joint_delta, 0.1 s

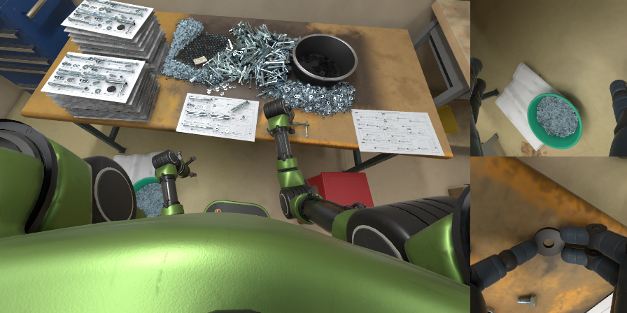R joints -15 10 93 -37 -88 -114, 549 -160 752, 0 0 -100, -57 82 0, 20, tips 0 -19 130, 12 19 132, -12 19 132. L joints 24 -22 107 16 -94 14, 358 300 640, 48 14 -87, -62 -65 -45, 126, tips 0 75 145, 12 -74 147, -12 -74 147. Torso joints 553. Camera 87 7 1533, 36 4 -93, 11 -99 0

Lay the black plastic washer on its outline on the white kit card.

R500500498501501501485t500503498i500498498m500498498
